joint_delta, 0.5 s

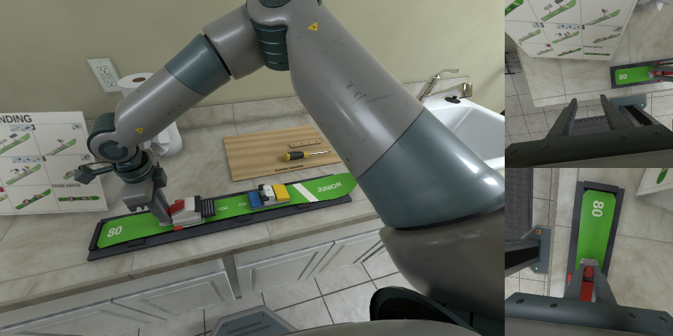R joints 114 -8 -113 100 -68 61 7, 451 157 63, 0 0 -100, 100 1 0, 23. L joints 149 74 -123 111 -67 107 37, 440 483 282, 0 0 -100, 1 -100 0, 56. Torso joints 712. Base. Head -14 46. Camera 133 -15 525, 67 -16 -72, -23 -97 0

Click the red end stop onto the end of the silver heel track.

R490497491500490492504477 L499500500499500500499500 B500500500 E500499
